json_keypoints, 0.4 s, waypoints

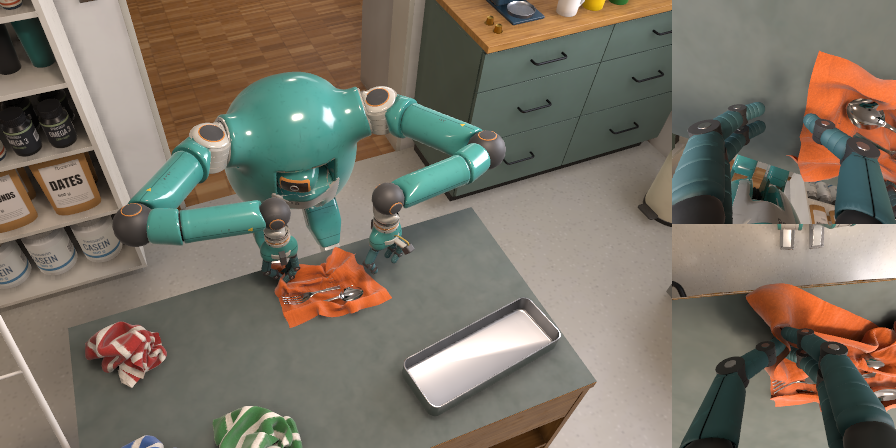R 390 -138 886, -1 0 -100, -1 100 0, 0, tips 0 -6 146, 12 5 148, -12 4 147. L 446 110 906, -1 1 -100, 41 -91 -1, 42, tips 0 31 146, 12 -29 146, -12 -28 146. Base. Camera 1274 -280 2101, -62 20 -76, 32 95 -1
{"right": {"points": [391.4, -137.9, 1006.5, 390.3, -147.6, 886.4, 390.0, -127.6, 886.5], "thumb": [0.0, -6.5, 145.6], "index": [11.5, 4.9, 147.8], "middle": [-11.5, 3.9, 147.3]}, "left": {"points": [446.6, 109.5, 1025.5, 458.5, 82.2, 905.2, 433.0, 138.8, 905.8], "thumb": [0.0, 30.6, 145.6], "index": [11.5, -28.7, 146.4], "middle": [-11.5, -28.4, 146.4]}, "base": [0.0, 0.0, 0.000]}

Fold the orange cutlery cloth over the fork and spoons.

{"right": {"points": [391.0, -137.8, 1006.4, 390.3, -147.1, 886.4, 390.1, -127.1, 886.5], "thumb": [0.0, 15.6, 132.8], "index": [11.5, -15.6, 136.8], "middle": [-11.5, -14.2, 137.1]}, "left": {"points": [442.9, 95.7, 1035.5, 462.0, 72.6, 915.2, 421.9, 120.2, 915.8], "thumb": [0.0, 30.5, 145.6], "index": [11.5, -28.9, 146.7], "middle": [-11.5, -29.2, 146.4]}, "base": [-0.1, 0.3, 0.000]}
